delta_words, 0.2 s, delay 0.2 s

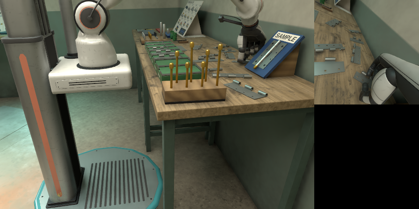R 412 295 1076, -2 100 1, 57 0 82, 14, tips 24 42 155, 24 92 157, 9 62 105, -14 57 94, -31 56 84. Base. Camera 1118, -1 43 90, 100 2 0

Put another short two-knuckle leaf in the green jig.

R down 7 tipaway 0 close 1t500502500i500499500m500500500r500500500l500500500 B500500500
